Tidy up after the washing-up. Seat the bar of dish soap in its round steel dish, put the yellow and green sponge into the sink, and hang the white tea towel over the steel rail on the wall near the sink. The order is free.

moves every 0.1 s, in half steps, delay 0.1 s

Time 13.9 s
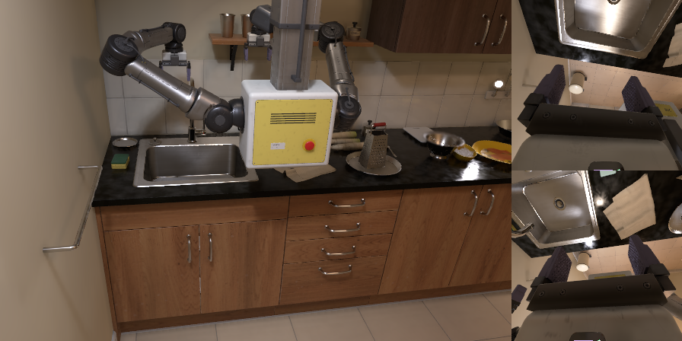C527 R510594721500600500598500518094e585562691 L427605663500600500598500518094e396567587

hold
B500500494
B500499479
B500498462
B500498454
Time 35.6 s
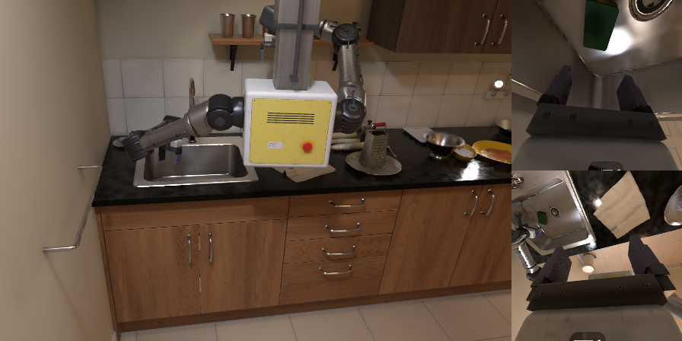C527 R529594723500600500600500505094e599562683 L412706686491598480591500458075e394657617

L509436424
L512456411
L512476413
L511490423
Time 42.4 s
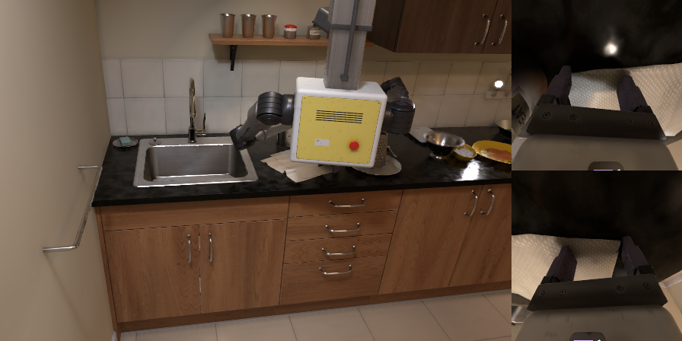C527 R600709683500600502568501427074e665617698 L573708727512599505535501406075e497675685

hold
hold
R502514496498500496460 L498514496498500500460
R502512498498500496460 L498510496498500500490
R502510498498502496460 L498510496500500498490
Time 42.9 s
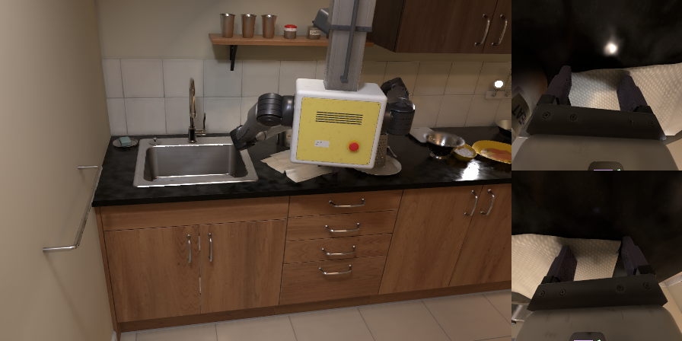C527 R600709683500600502568502427074e665617698 L573708727511599504535500406075e498676686

L498510496500500498490
L500510496498500498490
R504510496498500496490 L500510496498500498490
R507510490498500496490 L500510494500500500490
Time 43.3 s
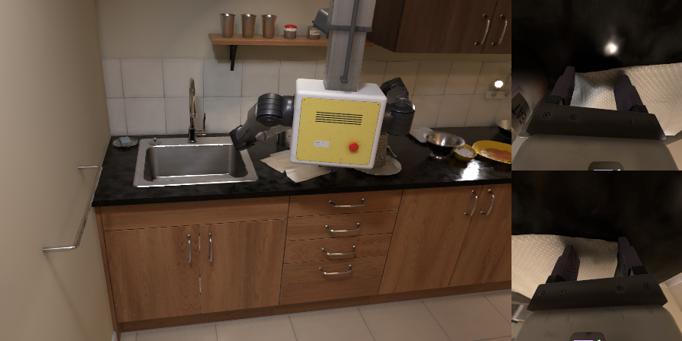C527 R599709684500600503568502426055e665617698 L573708727511599505535500406065e497676686

R507510490498500496490 L500510494500500500490
R507510488496500496490 L500510494498500498490
R505510492496500496490 L500510496498500498490
R505510492496500496490 L500510496500500500490
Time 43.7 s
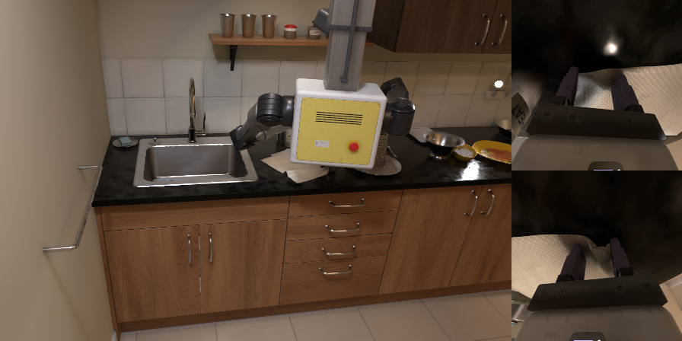C527 R599709684500600503567502426033e665617698 L573708727512599505535500406054e497676686

R505512492498498496490 L500510496500500500490
R505512490498498496490 L500510494498500498490
R505512490498500496490 L500510496498500498490
R507512490496500496490 L500510494498500500490
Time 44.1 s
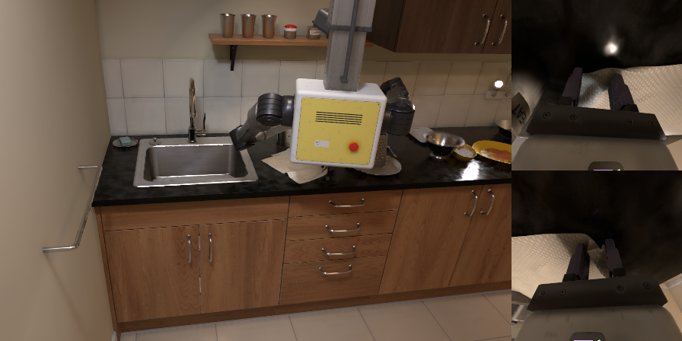C527 R599709684500600503568502426024e665617698 L573708728512599505535501406037e497676686

R507512490496500498490 L503510492498500500490
R507512490498500498490 L503510492498500500490
R507512490498500496500 L503510492498500498490
L503510492500500498490
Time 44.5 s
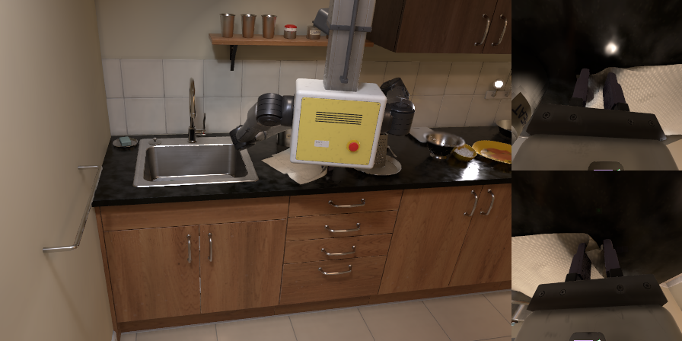C527 R599709684500600503568502426020e665617698 L573708728511599505535501406022e497676686

R507512488496500496492 L501510492500500500491
R507512488498500496492 L500510494498500500492
R507512490498500496492 L500510494498500498494
L500510494498500498495
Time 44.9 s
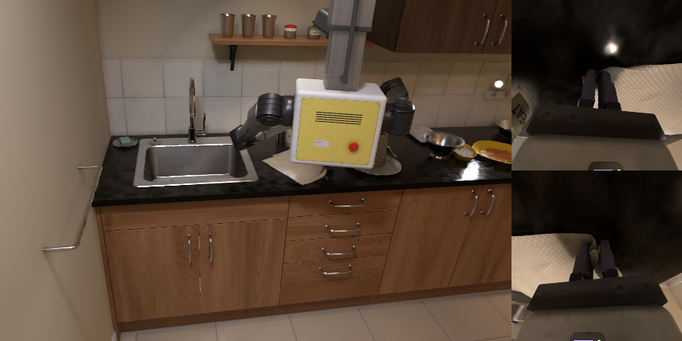C527 R599709684500600503567502426014e665617698 L573708727511599505535500406006e497676686

R507512490498498498495
L500510496500500500500
hold
hold
